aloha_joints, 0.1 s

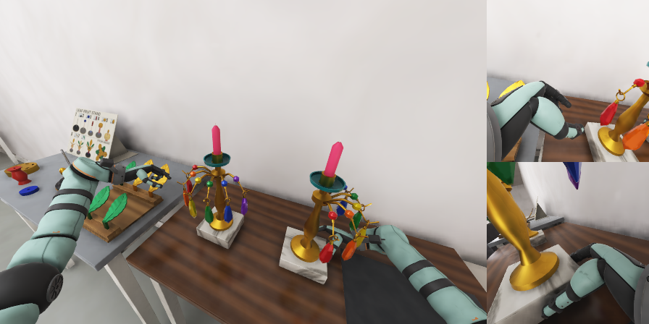R joints 32 52 -8 75 140 -79 15, 548 -294 22, -26 84 -48, 96 29 0, 81, tips 12 -11 103, 17 88 104, 3 89 105. L joints 75 32 14 42 -137 102 152, 711 215 189, -22 -84 -49, -97 25 0, 23, tips 13 -15 104, 13 -64 106, 6 -37 62. Torso joints 147. Base. Head -5 14. Camera 229 -10 521, 87 -9 -48, -9 -100 2
[1.314, 0.560, 0.250, 0.735, -2.390, 1.788, 2.648, 0.28, 0.013, -0.015, 0.104, 0.013, -0.064, 0.106, 0.006, -0.037, 0.062, 0.554, 0.916, -0.136, 1.303, 2.444, -1.374, 0.255, 1.00, 0.012, -0.011, 0.103, 0.017, 0.088, 0.104, 0.003, 0.089, 0.105, 0.147, 0.000, 0.000, 0.000, -0.092, 0.239]

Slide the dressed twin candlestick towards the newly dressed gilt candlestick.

[1.311, 0.561, 0.251, 0.738, -2.389, 1.789, 2.648, 0.28, 0.013, -0.015, 0.104, 0.013, -0.064, 0.106, 0.006, -0.037, 0.062, 0.546, 0.916, -0.138, 1.335, 2.433, -1.356, 0.265, 0.99, 0.013, -0.010, 0.103, 0.018, 0.089, 0.104, 0.004, 0.089, 0.105, 0.147, 0.000, 0.000, 0.000, -0.090, 0.240]
